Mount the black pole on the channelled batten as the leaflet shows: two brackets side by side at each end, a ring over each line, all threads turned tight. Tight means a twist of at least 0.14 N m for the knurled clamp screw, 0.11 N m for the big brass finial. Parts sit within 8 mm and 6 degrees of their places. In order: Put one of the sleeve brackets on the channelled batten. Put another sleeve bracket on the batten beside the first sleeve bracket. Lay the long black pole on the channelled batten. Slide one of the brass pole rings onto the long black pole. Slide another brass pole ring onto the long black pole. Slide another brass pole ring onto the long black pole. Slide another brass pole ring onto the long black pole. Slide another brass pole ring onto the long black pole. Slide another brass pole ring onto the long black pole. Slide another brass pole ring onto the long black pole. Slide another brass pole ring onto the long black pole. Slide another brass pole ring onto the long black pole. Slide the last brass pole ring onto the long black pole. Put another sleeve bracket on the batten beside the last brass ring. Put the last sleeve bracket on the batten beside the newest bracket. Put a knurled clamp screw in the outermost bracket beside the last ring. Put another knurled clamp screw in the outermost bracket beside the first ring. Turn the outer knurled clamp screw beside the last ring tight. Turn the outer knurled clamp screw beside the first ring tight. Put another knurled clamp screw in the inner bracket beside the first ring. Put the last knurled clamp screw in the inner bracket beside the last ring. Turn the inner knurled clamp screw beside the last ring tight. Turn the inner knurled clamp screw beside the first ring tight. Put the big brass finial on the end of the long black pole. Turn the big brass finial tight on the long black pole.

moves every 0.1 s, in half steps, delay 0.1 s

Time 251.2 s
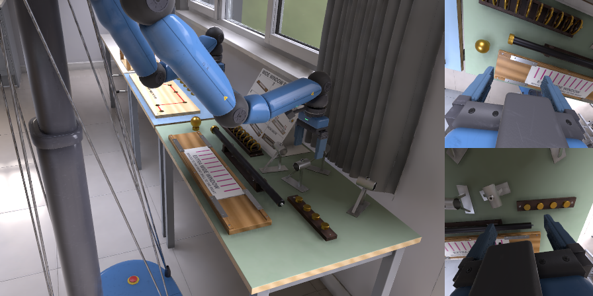C527 R573644532500600500548500412094e505593490 L492634639500600500548500413094e437601586

hold
B502498495
B507492481
B513485463
R507504495 B518478448
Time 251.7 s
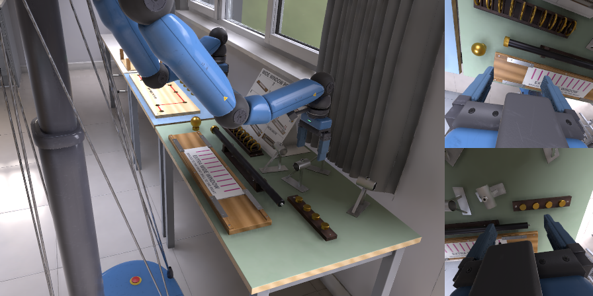C527 R577643522501600499543499410094e509593484 L502634634501600500543499410094e446601583

B521474440
L508498493 B522473439
B520476444
B516482455
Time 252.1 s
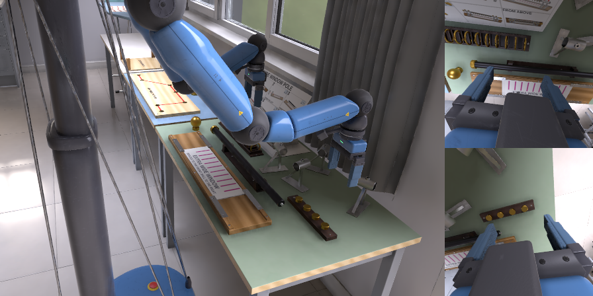C527 R595645485499600500526500404094e518593461 L541634608499600500526500404094e474601570

B509489471
hold
B500500498
B500500499
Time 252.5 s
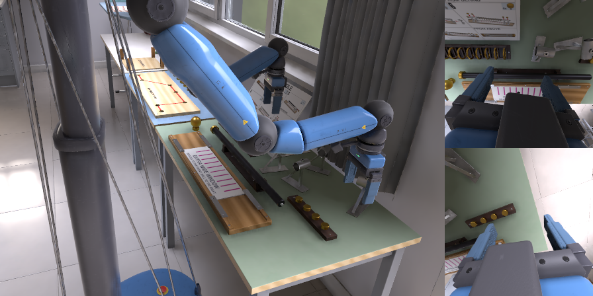C527 R596644475500600500521500402094e519593455 L548634601500600500521500402094e481601566

B502499496
B502498495
B503496493
B504495491
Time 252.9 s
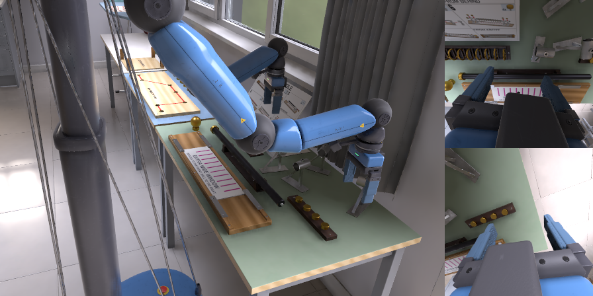C527 R597644472500600500520500402094e519593453 L551634599500600500520500402094e483601565

B504496490
B504496490
B504495489
B505495487
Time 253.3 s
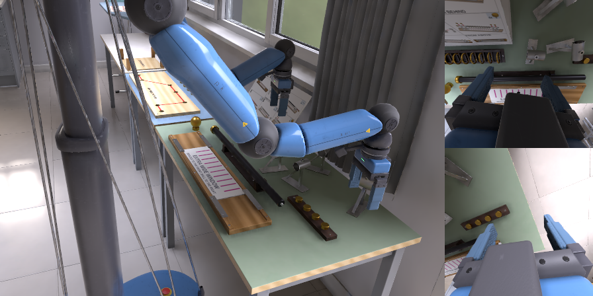C527 R598644465500600500517500401094e521593448 L556634594500600500517500401094e488601561

B505495486
B505494485
B506493484
B506493483
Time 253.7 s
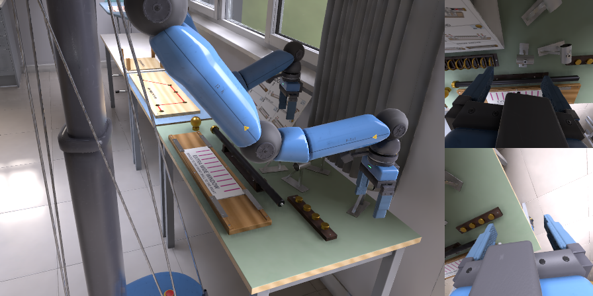C527 R600644454500600500512500401094e521593443 L565634584500600500512500401094e494601557

B506493483
B506493483
B506493483
B506493483
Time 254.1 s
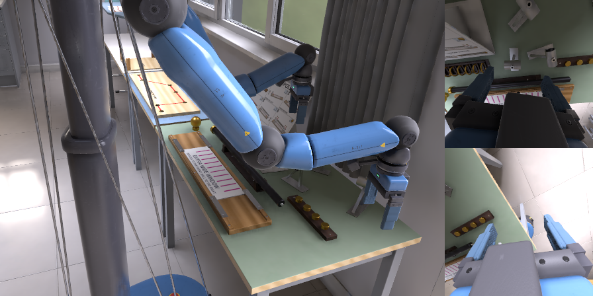C527 R601644445500600500507500400094e522593436 L572634576500600500507500400094e501601551

B506493483
B507493483
B507493483
B506493483
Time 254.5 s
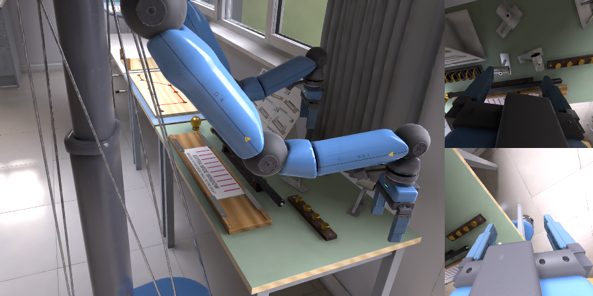C527 R602644433500600500502500400094e523593429 L580634566500600500502500400094e507601545

B505494484
B505494485
B505494485
B505494486
